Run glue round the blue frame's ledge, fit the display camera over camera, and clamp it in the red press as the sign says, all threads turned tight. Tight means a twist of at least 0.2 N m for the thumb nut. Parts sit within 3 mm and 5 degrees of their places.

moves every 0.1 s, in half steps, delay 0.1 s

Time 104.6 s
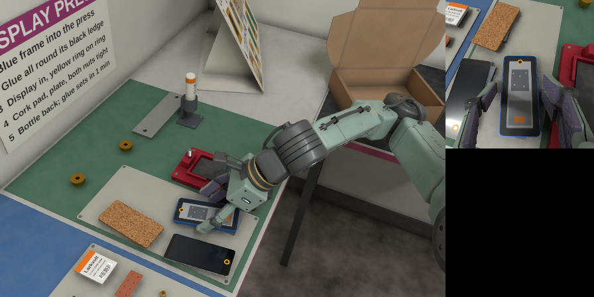C543 R501655372443582509515500599070e603631421

hold
hold
hold
hold
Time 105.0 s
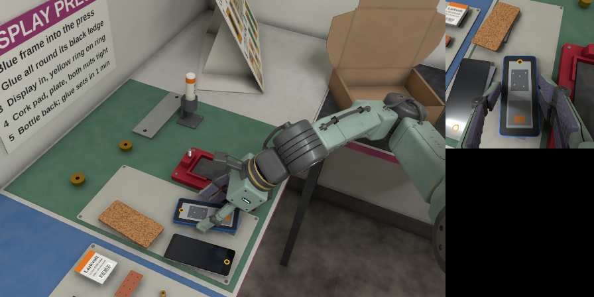C543 R501655372443582509515500599060e603631421

R500500500500500500490
hold
hold
hold
hold
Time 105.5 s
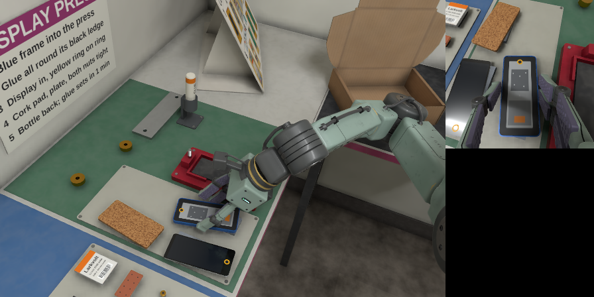C543 R501655372443582509515500599059e603631421

R501482502
R502462508500502500500
R509446533499508498500
R517442560499516498500
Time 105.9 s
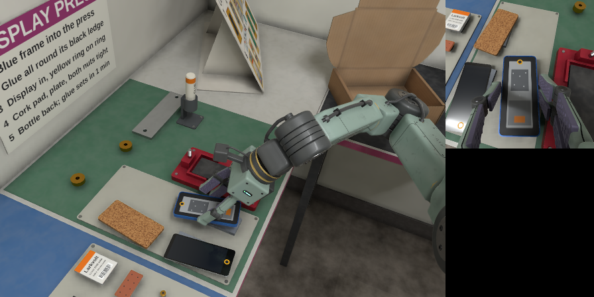C543 R501650374443582510516500599059e603629421

R522450583500522500500
R525470595500526500500
R525504588500524500500
R521536573501520502500
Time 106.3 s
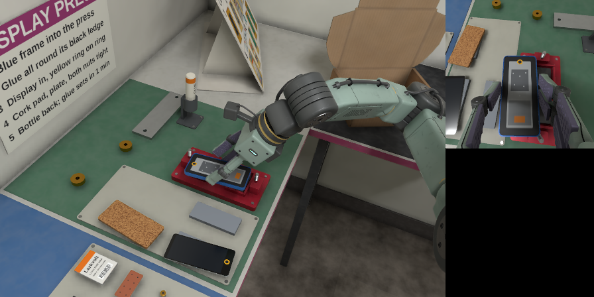C543 R506641392446582519533500594059e611624421

R510546541502512501500e531526491
R504538513502506499500e515514496
R502520501
R500506500
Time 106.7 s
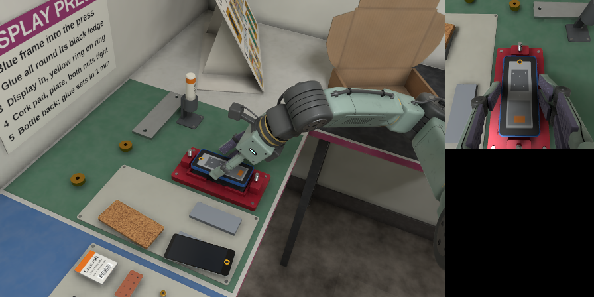C543 R509650400448582523540500591059e619630420

hold
R499500498
hold
R500504500
R498508501499500502500
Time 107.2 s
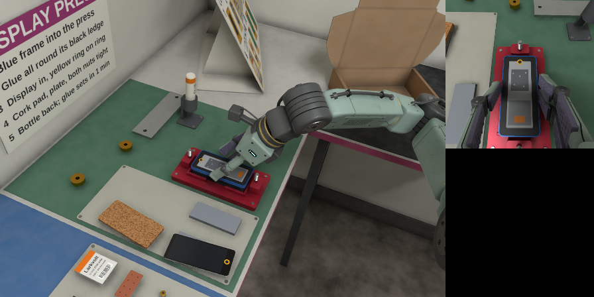C543 R509650400448582523540500592059e619630419

R498510499
R499510498
R502510499
R500510500
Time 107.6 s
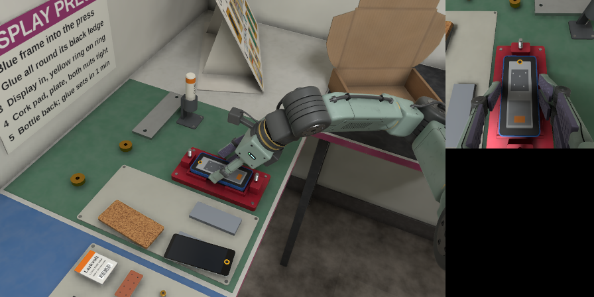C543 R508652400447582523540501592059e619632419

hold
hold
hold
R500502500500500500511
